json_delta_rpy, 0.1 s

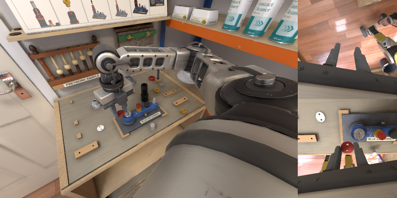R 363 -205 130, 0 0 -100, -8 -100 0, 30. L 310 309 239, 0 0 -100, -71 -70 0, 35. Base. Head -49 44. Camera 94 -62 472, 47 -54 -69, -75 -66 0

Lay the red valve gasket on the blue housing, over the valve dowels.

{"right": {"position": {"x": 2.0, "y": -10.1, "z": 0.3}, "rotation": {"roll": -0.3, "pitch": 0.0, "yaw": 1.3}, "grip": 0.23}}
